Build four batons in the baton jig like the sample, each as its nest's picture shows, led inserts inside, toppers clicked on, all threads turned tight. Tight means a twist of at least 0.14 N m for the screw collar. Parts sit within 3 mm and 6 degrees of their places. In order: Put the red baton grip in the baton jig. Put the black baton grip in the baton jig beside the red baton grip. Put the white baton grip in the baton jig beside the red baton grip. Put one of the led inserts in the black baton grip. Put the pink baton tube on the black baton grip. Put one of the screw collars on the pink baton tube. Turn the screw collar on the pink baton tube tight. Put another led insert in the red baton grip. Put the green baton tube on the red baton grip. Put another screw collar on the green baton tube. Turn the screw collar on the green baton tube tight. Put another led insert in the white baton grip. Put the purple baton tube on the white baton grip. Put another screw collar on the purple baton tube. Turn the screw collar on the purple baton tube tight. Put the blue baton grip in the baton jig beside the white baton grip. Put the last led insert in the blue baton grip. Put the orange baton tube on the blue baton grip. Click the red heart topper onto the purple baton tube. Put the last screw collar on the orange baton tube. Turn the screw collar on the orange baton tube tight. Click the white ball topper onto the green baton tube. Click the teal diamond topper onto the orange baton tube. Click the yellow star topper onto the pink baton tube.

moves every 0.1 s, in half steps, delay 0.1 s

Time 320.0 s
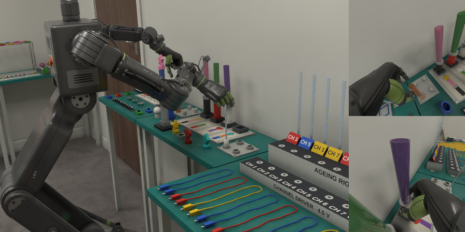C518 R549622664546580539564500423018t514524624i515570626m507543569r490540561l479540555e493589592 L496601730508598482409500458021t515479625i516429626m506457575r490460566l479461560e397546752

R508500489500406500500e530488372
R506500492500390500500e531468368
R505498496500394500500e527456395
R504494498502410501500
R503494499502426501500t501505501i499496500m500500503r500500503l500499503
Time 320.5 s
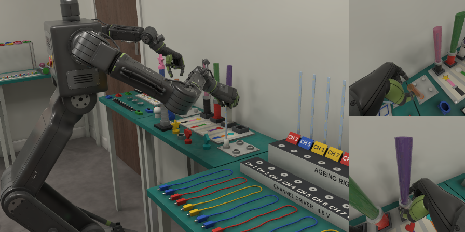C518 R549623663511581558598501480023t514521624i515573626m507543571r490540563l479540557e499584564 L496600729508598482409500458021t515479625i516429626m506457575r490460566l479461560e397546752

R504494501503452499500t501504500i500496499
R503494499i500496500
R495498497500518500500t501504499i501495499
R491498496500550500500t501510498i501490498m500500498r500501498l501501498
R488498499500576500500t502515496i502485496m500500497r500500497e479548544
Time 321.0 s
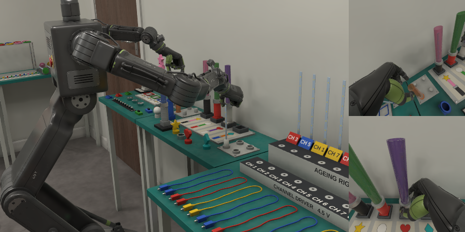C518 R549623663487580558598501519019t514523624i515571626m507543574r490540566l478539559e502579559 L496601729508598482409500458021t515479625i516429626m506457575r490460566l479461560e397546752

R490496500501598498500m500500497r500500497l501501497e478548584
R491496503501612498500t502514497m500500497r500500497e473542623
R491496506501616498500m500500497r500500497l500500498e467524652
R491496506498592499500t501507499i501493499m500500499r500500499l500500499e471504633
R492496502498548499500t499500500i500501500m500500502r500500502l500500501
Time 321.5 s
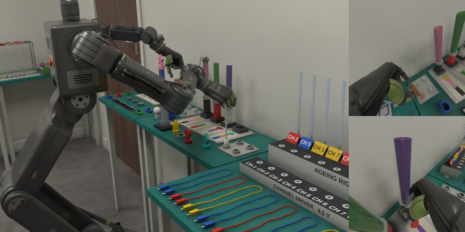C518 R549622664537580547577501436017t515524624i515569625m507543569r490540562l479540556e495590583 L496600729508598482409500458021t515479625i516429626m506457575r490460566l479461560e397546752

R495496497498518499500t500498500i500502500r500500502
R499496494t500497500i500503500
hold
hold
hold
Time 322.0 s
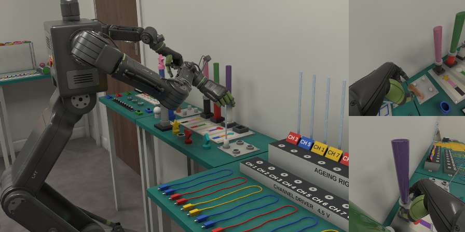C518 R549622663548580536561500420022t514521624i515573625m507543571r490540563l479540557e492589593 L496600729508598482409500458021t515479625i516429626m506457575r490460566l479461560e397546752

hold
hold
hold
R505498493502456501500
R508500491502412501500
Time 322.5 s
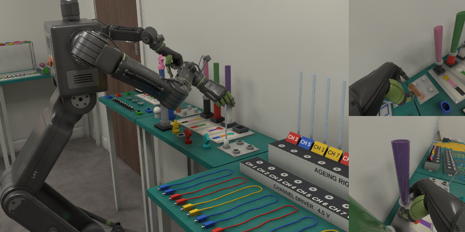C518 R549622664547580536561500421023t514521624i515573625m507543571r490540563l479540557e492589593 L496601729508598482409500458021t515479625i516429626m506457575r490460566l479461560e397546752

R508500489500392500500t501499500m500500501r500500501l500500501e532480356
R506498492500390500500e530458377
R503496495502402501500m500500501r500500501e526450411
R503496499502418501500i500501500m500500501r500500501l500499501
R504494501503438499500t500505500i499495500m499500502r500500502l500499502
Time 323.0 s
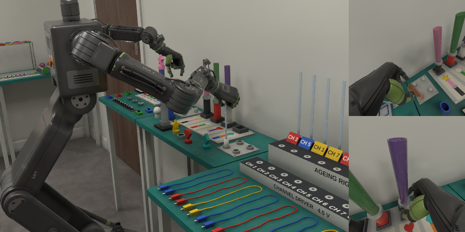C518 R549623663501581559600501497023t515520624i515573625m507543572r490540564l478540558e500583562 L496600729508598482409500458021t515479625i516429626m506457575r490460566l479461560e397546752

R506492499504466498500
R499496497503500499500i500496500
R493498495500536500500t501503499i501496499
R490498498500562500500t501509498i502490497m500500498r500500497l501501498e482542529
R490498500500588500500t501513497i501486496m500500497e478548563
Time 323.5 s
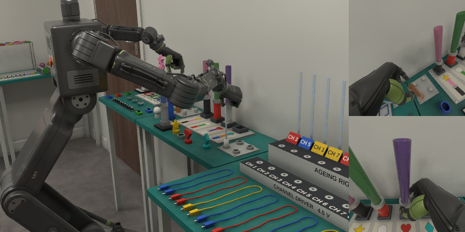C518 R549623663491580559599501514019t515523624i515571626m506543574r490540566l478539560e501580559 L496601729508598482409500458021t515479625i516429626m506457575r490460566l479461560e397546752

R492498502500606500500i501487497r500500497l501501497e476548605
R491496503501614498500t501514497m500500497r500500497
R489496505499608497500t501510498i501491498r500500498e467516650
R491496503498572499500t500503499i500497499m500500501r500500501l500500501e476498605
R496496499498530499500t500499500i500501500
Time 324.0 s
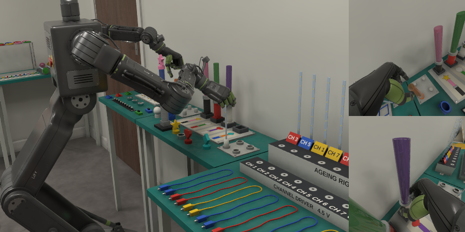C518 R549623664541580543571501430017t515524624i515569625m506543569r490540562l479540556e494590587 L496601729508598482409500458021t515479625i516429626m506457575r490460566l479461560e397546752

R499496494t500497500i500502500
R498496496500502500500i500502500
hold
hold
Rm500500501r500500501l500500501
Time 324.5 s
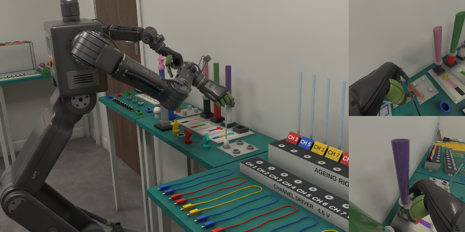C518 R549622664547580537561500421022t514521624i515572625m506543571r490540563l479540557e492590592 L496600729508598482409500458021t515479625i516429626m506457575r490460566l479461560e397546752

hold
R502498494500476500500t501497500i500503500m500500502r500500502l500499501
R507500493500430500500
R510500490502398501500i500503500l500499501e531486361
R508500491502386501500m500500501e533462365
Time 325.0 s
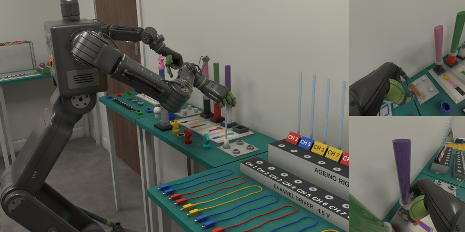C518 R549623664537581546578500437025t515519624i515574625m506543573r490540565l479539559e495590583 L496601729508598482409500458021t515479625i516429626m506457575r490460566l479461560e397546752

R506498495502394501500r500500501e527450397
R504496498503414499500e523450436
R504494501503430499500t500503500i500497500
R504494498503454499500t500504500i500496500
R504492498i500496500
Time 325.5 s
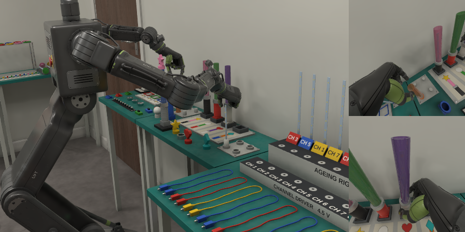C518 R549623664488580558598502519026t515518624i515575625m506543574r490540566l478539559e502578560 L496601729508598482409500458021t515479625i516429626m506457575r490460566l479461560e397546752

R499496497t500503500i500496500
R497496498500500500500t500503500i500496500
Ri500496500
Rt500503500i500501500
Rt500504499i500495499r500500499
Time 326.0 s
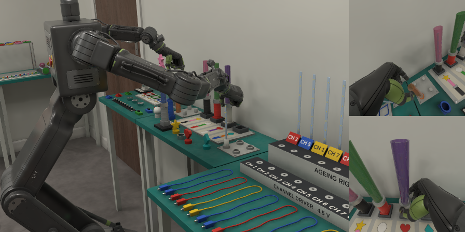C518 R549622664483580558596501527019t515523624i515571625m506543574r490540566l478539559e503576559 L496600729508598482409500458021t515479625i516429626m506457575r490460566l479461560e397546752

Rt501511498i501488497m500500497r500500497l501501498
Rt501516496i502481495
Rt501516496m500500497r500500497l501501497
R497500498500514500500t501518496m500500497r500500497
R495500497500532500500m500500497l500500498
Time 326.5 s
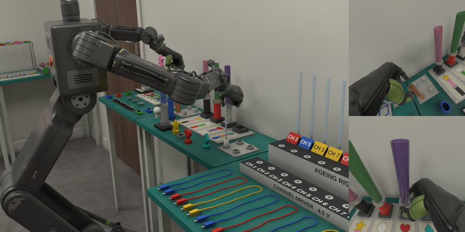C518 R549622664483580558596501526017t515524624i515568625m506543571r490540563l479540557e503576559 L496600729508598482409500458021t515479625i516429626m506457575r490460566l479461560e397546752

R494500498500544500500m500500497r500500497l500500498
R494500498500550500500m500500497l500500498
R497498498500536500500m500500497r500500497l500501498
R498498499500516500500
Rm500501498r499501498l500501498
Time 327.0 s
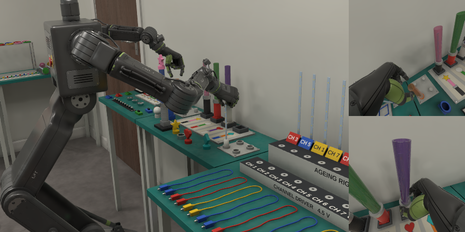C518 R549622664504580560600501492016t515524624i515569625m506543566r491540559l479540554e499584563 L496600729508598482409500458021t515479625i516429626m506457575r490460566l479461560e397546752

hold
hold
Rm500501498r500501499l500501499
hold
hold
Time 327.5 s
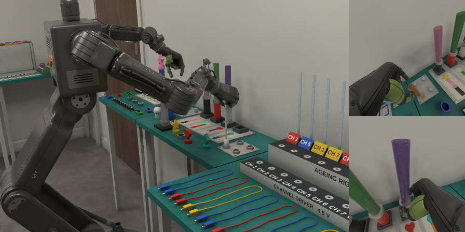C518 R549622664505580560600501490017t515524624i515569625m506544564r490541557l478542552e499585563 L496600729508598482409500458021t515479625i516429626m506457575r490460566l479461560e397546752

Rr500502499
hold
hold
hold
R497498498500524500500e498508520
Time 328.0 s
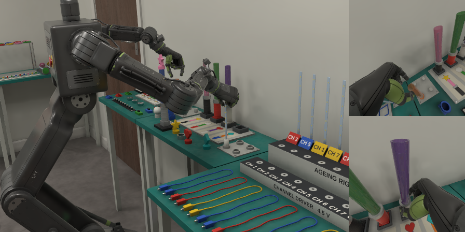C518 R549622664505580560600501490017t515524624i515569625m506545562r490543556l478542551e499585563 L496600729508598482409500458021t515479625i516429626m506457575r490460566l479461560e397546752

R494498498500550500500
R492498502499560497500
R493498500499556497500
R496498499500536500500
hold
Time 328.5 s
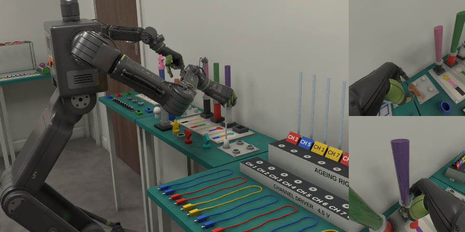C518 R549622664528580553589500454017t515524624i515569625m506545562r490543556l478542551e496590575 L496601729508598482409500458021t515479625i516429626m506457575r490460566l479461560e397546752

hold
hold
hold
hold
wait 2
R498500499501522498500e497498529
